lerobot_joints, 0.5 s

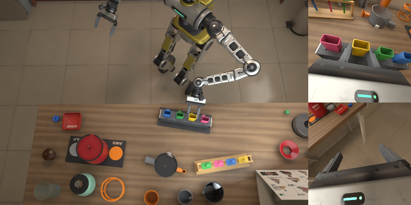R joints 100 93 -104 131 56 -42 -140, 453 -326 991, 77 16 -62, 21 -98 0, 110. L joints 63 85 -91 124 9 -68 -77, 443 453 894, 69 48 -53, 58 -82 1, 43. Torso joints 385. Base. Camera 879 595 2288, -23 -25 -94, -71 70 -1
{"right_j1.pos": 99.9, "right_j2.pos": 93.2, "right_j3.pos": -104.1, "right_j4.pos": 130.9, "right_j5.pos": 56.2, "right_j6.pos": -42.4, "right_j7.pos": -139.9, "right_grip.pos": 100, "left_j1.pos": 62.6, "left_j2.pos": 85.2, "left_j3.pos": -90.8, "left_j4.pos": 124.0, "left_j5.pos": 8.8, "left_j6.pos": -68.2, "left_j7.pos": -76.7, "left_grip.pos": 39, "t1.pos": 385.5, "forward.pos": 0.0, "left.pos": 0.0, "turn_left.pos": 0.0}

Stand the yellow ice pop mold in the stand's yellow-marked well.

{"right_j1.pos": 100.0, "right_j2.pos": 93.2, "right_j3.pos": -104.1, "right_j4.pos": 130.9, "right_j5.pos": 56.3, "right_j6.pos": -42.5, "right_j7.pos": -139.9, "right_grip.pos": 100, "left_j1.pos": 63.1, "left_j2.pos": 85.7, "left_j3.pos": -90.2, "left_j4.pos": 124.5, "left_j5.pos": 10.5, "left_j6.pos": -68.1, "left_j7.pos": -78.2, "left_grip.pos": 33, "t1.pos": 385.6, "forward.pos": 0.0, "left.pos": 0.0, "turn_left.pos": 0.0}
